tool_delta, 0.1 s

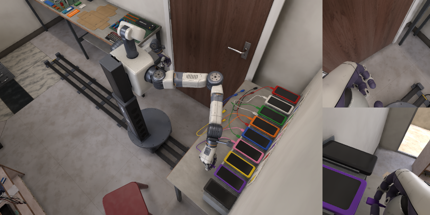R 170 1184 348, 25 93 -28, -68 -4 -73, 2, tips 18 34 106, 19 57 108, 7 44 65, -10 43 58, -21 41 53. L -94 1315 1268, -7 74 -67, -77 -46 -44, 14, tips 17 -26 106, 17 -67 108, 7 -43 74, -10 -40 66, -21 -39 60. Base. Camera 2104, -9 84 54, 99 10 0

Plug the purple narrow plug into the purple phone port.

R502499501500500500498t500501499i501495498m500500500r500500500l500500500 L500500500500500500501t500501501i500500500m500500500r500500500l501500499
